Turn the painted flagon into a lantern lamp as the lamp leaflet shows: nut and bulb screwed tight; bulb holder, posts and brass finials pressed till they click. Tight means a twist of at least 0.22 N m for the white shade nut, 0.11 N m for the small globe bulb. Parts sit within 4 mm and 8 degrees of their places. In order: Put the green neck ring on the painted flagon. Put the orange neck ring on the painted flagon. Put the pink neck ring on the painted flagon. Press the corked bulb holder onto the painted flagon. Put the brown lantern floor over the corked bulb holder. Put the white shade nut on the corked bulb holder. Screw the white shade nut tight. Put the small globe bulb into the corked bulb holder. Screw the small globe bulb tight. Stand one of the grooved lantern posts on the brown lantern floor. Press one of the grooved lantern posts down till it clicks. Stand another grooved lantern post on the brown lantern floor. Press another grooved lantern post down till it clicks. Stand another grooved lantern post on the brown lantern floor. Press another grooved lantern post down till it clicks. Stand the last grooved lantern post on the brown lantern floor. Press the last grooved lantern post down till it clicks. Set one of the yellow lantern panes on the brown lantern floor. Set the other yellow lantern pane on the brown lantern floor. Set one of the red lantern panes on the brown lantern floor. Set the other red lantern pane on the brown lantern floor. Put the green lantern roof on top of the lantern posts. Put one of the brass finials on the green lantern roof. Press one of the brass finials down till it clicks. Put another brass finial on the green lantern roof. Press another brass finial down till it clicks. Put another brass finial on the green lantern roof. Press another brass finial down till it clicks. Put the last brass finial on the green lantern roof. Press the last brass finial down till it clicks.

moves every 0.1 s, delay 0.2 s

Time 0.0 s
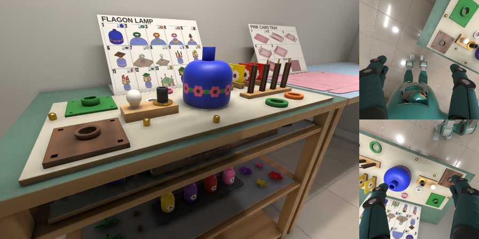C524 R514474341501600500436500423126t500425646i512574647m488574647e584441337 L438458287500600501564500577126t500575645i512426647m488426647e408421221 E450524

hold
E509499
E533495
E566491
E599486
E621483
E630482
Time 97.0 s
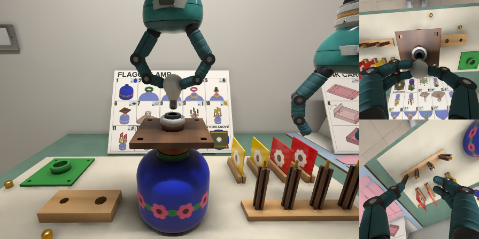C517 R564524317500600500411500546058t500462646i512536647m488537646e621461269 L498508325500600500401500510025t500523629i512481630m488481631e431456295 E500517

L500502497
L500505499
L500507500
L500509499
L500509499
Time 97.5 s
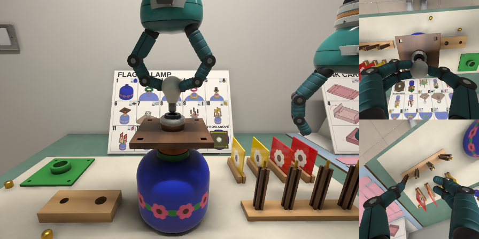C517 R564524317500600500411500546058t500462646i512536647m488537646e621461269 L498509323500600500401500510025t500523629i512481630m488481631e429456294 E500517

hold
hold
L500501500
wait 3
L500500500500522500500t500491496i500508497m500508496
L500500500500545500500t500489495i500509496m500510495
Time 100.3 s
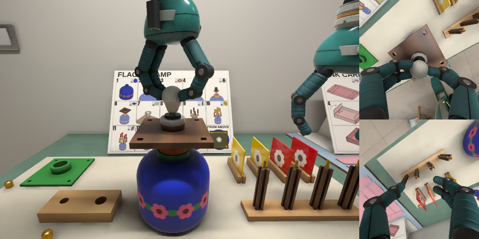C517 R564524317500600500411500546058t500462646i512536647m488537646e621461269 L498512323501600500575500434024t500522629i512481631m488481631e429464295 E500517

L500500500500554500500
L500500500500555500500
L500501500500554499500
L500501500500554499500
L500500500500554500500
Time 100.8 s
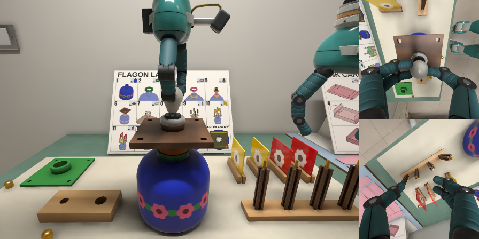C517 R564524317500600500411500546058t500462646i512536647m488537646e621461269 L498512323500600500483500402024t500522629i512481631m488481631e430464295 E500517

L500500500500551500500
L500500500500532500500
L500500500500511500500
hold
hold
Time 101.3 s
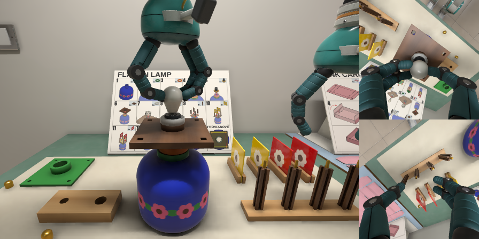C517 R564524317500600500411500546058t500462646i512536647m488537646e621461269 L498512323500600500413500450024t500522629i512481631m488481631e430465295 E500517

L501499500500499500500t500495498i500505498m500505498
L501499500500494500500t500499500i500501500m500501500
L501499500500475500500t500502500i500498500m500498500
L500499500500455500500t500503500i500497500m500497500
L500500500500446500500t500504500i500496500m500496500
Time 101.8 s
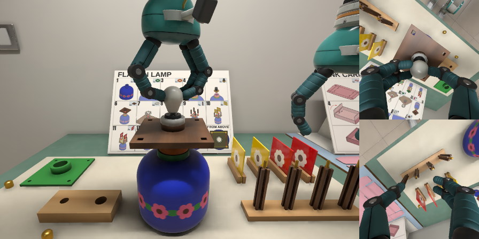C517 R564524317500600500411500546058t500462646i512536647m488537646e621461269 L498512323500600500417500444025t500523630i512481631m488481631e430465295 E500517

L500500500500445501500t500504500i500494500m500495500
L500500500500444501500t500502500i500496500
L500500500500444500500
L500500500500444500500t500499500
L499500500500445500500e499495499
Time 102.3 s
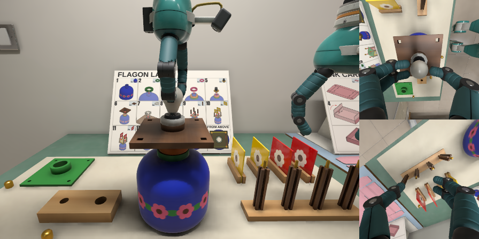C517 R564524317500600500411500546058t500462646i512536647m488537646e621461269 L498512323500600500503500400036t500528630i512475631m488475631e430464295 E500517

L500500500500444500500
L500500500500444500500
L500501500500444500500
L500500500500445500500
L500499500500445501500
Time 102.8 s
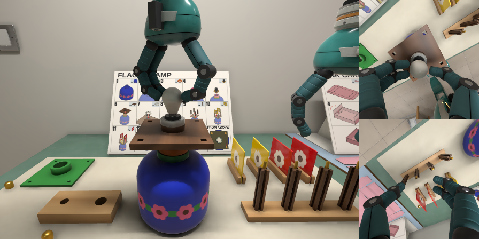C517 R564524317500600500411500546058t500462646i512536647m488537646e621461269 L498512323500600500588500452035t500527630i512475631m488474631e429463295 E500517

L500500500500444501500
L500500500500444500500
L499500500500445500500
L499500500500445500500
L500500500500444500500
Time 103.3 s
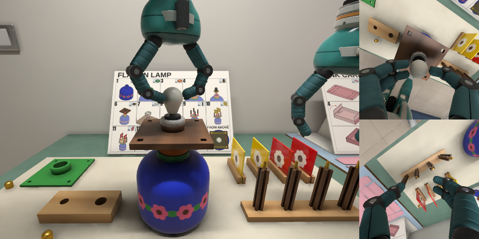C517 R564524317500600500411500546058t500462646i512536647m488537646e621461269 L498512323500600500586500551035t500527630i512475631m488474631e429462295 E500517

L500500500500444500500
L500500500500444501500
L500500500500444501500
L501500500500444500500
L500500500500444500500
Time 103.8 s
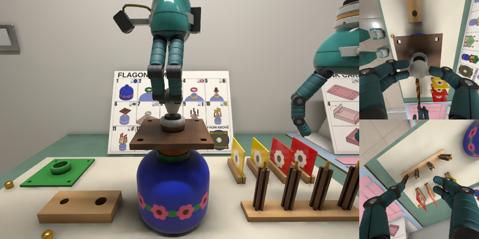C517 R564524317500600500411500546058t500462646i512536647m488537646e621461269 L498512323499600500499500600035t500527630i512475631m488474631e429461295 E500517

L500500500500448500500
L500500500500468500500
L500500500500489500500
L500500500500498500500
hold
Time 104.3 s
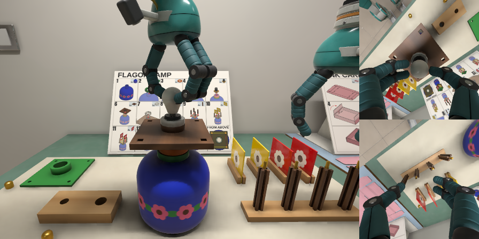C517 R564524317500600500411500546058t500462646i512536647m488537646e621461269 L498512323500600500427500569035t500527630i512475631m488474631e430460295 E500517

hold
L500500500500501500500t500495500i500505500m500505500
L500500500500502500500
Lt500495500i500505500m500505500
L500500500500501500500t500502500i500506500m500505500
L500500499500502500500i500506500m500505500
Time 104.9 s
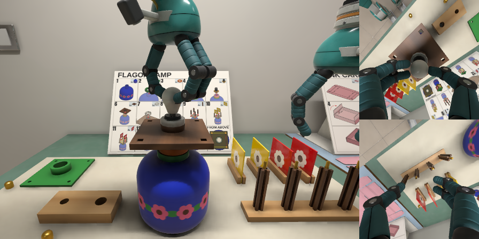C517 R564524317500600500411500546058t500462646i512536647m488537646e621461269 L498512323500600500428499569029t500524630i512478631m488477631e430460295 E500517

L500500499500506500500i500500499m500503500
L499501500500524500500t500495498i500502498m500502498
L499501501500544500500t500490496i500505497m500504497
L499501501500554500500t500490495i500508496m500506496
L500500500500556500500t500491496i500509496m500508496
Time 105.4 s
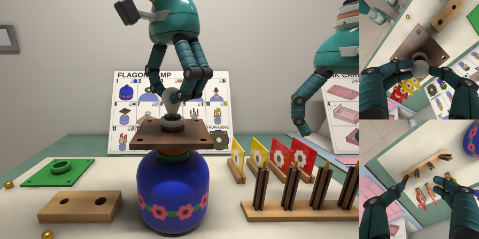C517 R564524317500600500411500546058t500462646i512536647m488537646e621461269 L498512323500600500441499580027t500525630i512481631m488482631e429460295 E500517

L500500500500556500500t500491496m500509496
L500500500500556499500
L500500500500556499500
L500500501500556500500
L500500501500556500500
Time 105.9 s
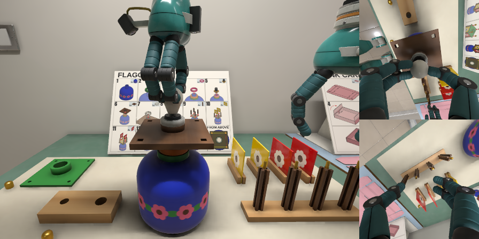C517 R564524317500600500411500546058t500462646i512536647m488537646e621461269 L498512323500600500538500592025t500523629i512481630m488481631e429462295 E500517

L500500500500557500500
L500500500500556500500
L501500500500556500500
L501500500500556499500
L501500500500557499500
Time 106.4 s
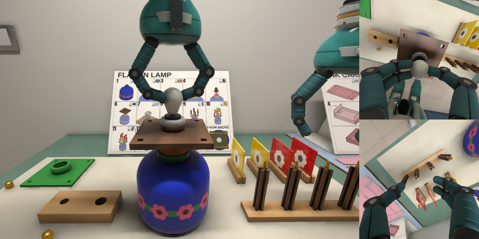C517 R564524317500600500411500546058t500462646i512536647m488537646e621461269 L498512323500600500599500513025t500523629i512481631m488481631e429463295 E500517

L501500500500557500500
L501500500500556500500
L501500500500556500500
L501500500500556500500
L501500500500556500500
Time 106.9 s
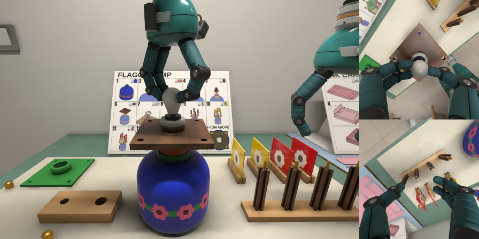C517 R564524317500600500411500546058t500462646i512536647m488537646e621461269 L498513323500600500560500420025t500523629i512481631m488481631e430464295 E500517

L501500499499556500500
L500500499499556500500
L500500499500557499500
L500500499500557499500
L500500499500552500500
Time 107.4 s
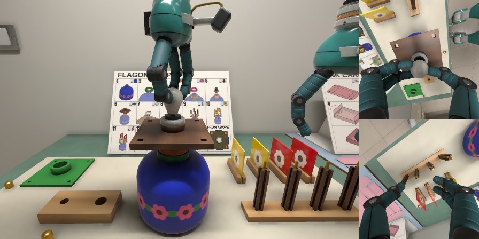C517 R564524317500600500411500546058t500462646i512536647m488537646e621461269 L498513323500600500461500408025t500523629i512481631m488481631e430465295 E500517

L500500499500533500500
L500500499500512500500
hold
hold
L500499499500498500500t500495498i500505498m500504498
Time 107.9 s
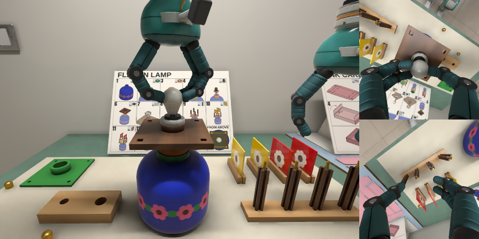C517 R564524317500600500411500546058t500462646i512536647m488537646e621461269 L498513323500600500410500456025t500523629i512481631m488481631e430466295 E500517

L500499499500493500500t500499500i500501500m500501500
L500499499500474501500t500502500i500498500m500498500
L500499500500455501500t500503500i500497500m500497500
L500500500500446500500t500505500i500496500m500496500
L499500500500444500500i500495500m500495500
